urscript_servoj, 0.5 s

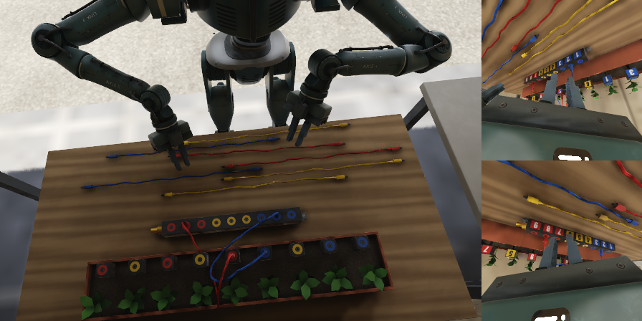R joints 49 74 -78 134 30 -55 38, 408 -241 948, 59 15 -79, -53 82 -24, 19. L joints 60 48 -72 137 44 -78 34, 399 91 1023, 50 -31 -81, 71 68 18, 19. Torso joints 471. Base. Camera 754 -61 1729, -40 0 -92, 9 100 -4
servoj([0.8639, 1.2947, -1.3656, 2.3453, 0.5172, -0.9673, 0.6688]) # right
rq_move(212) # right
servoj([1.0442, 0.8421, -1.2509, 2.3914, 0.7750, -1.3657, 0.6002]) # left
rq_move(212) # left
set_torso([0.471])
set_base([0.000, 0.000, 0.0000])

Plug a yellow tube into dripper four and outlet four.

servoj([1.0023, 1.1849, -1.4367, 2.4550, 0.7425, -1.3348, 0.4417]) # right
servoj([1.0980, 0.9677, -1.2921, 2.4718, 1.0009, -1.5120, 0.3762]) # left
set_torso([0.469])
set_base([0.000, 0.000, -0.0001])
